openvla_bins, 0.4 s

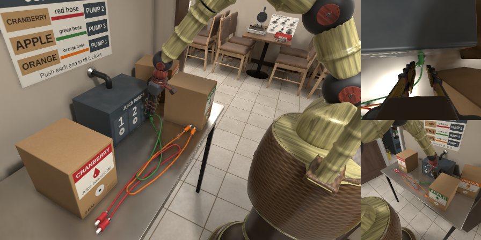R -135 -63 1080, -23 63 74, 47 -59 65, 33. Base. Camera 686, 9 -81 -58

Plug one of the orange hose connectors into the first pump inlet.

154 146 120 114 188 207 64 128 128 128
